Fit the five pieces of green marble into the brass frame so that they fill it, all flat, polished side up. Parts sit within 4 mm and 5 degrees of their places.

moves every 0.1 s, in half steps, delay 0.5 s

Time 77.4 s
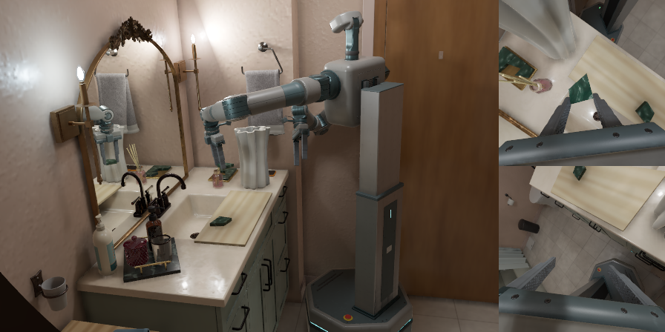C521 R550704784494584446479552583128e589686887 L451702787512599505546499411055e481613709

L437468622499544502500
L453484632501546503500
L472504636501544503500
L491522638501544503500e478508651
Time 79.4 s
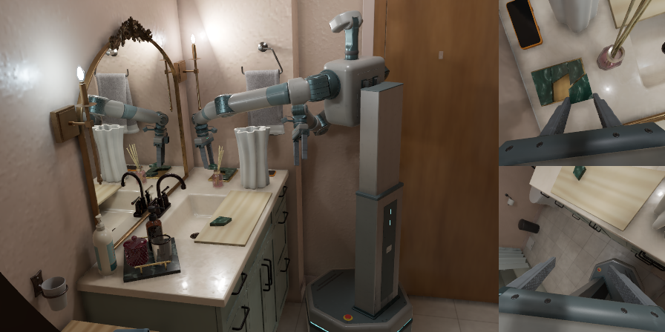C521 R550704784494584446479552583128e589686887 L432732857511599495459500409055e467632794

hold
hold
hold
L504496499
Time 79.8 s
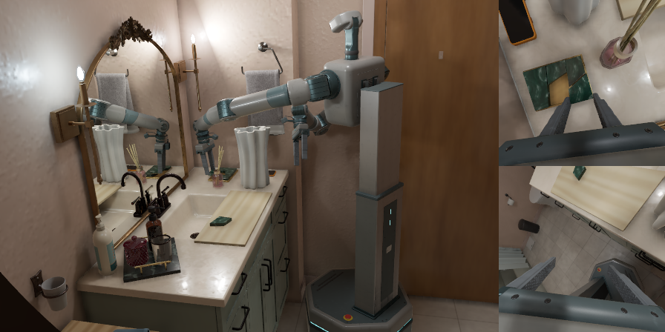C521 R550704784494584446479552583128e589686887 L432738857511599495459500409055e469635796

hold
hold
L505496497
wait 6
L504494501
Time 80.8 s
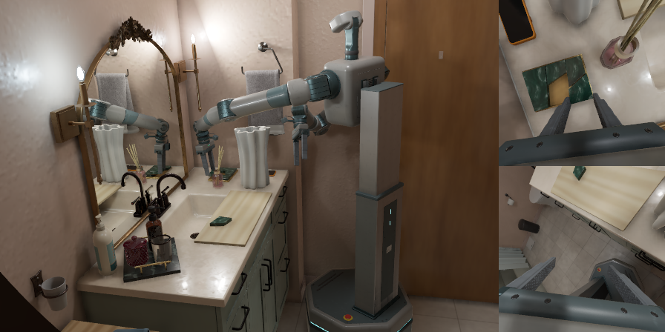C521 R550704784494584446479552583128e589686887 L432738857511599495459500409055e469636796

L503494503
L503498503
L503504503
L504508499
L504510499
L506510500500498500500
L508512501
L508512501
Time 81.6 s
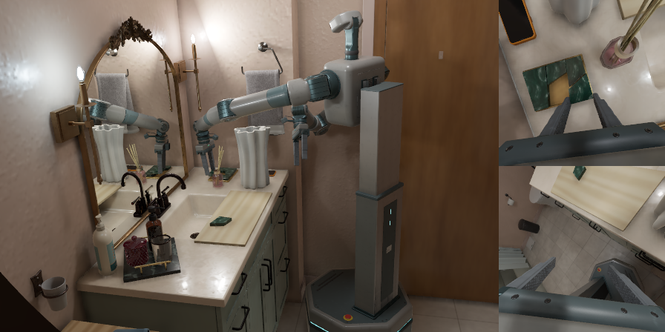C521 R550704784494584446479552583128e589686887 L432738857511599495459500409055e469636796

L507510498
L505508497
L503504497
L503504499
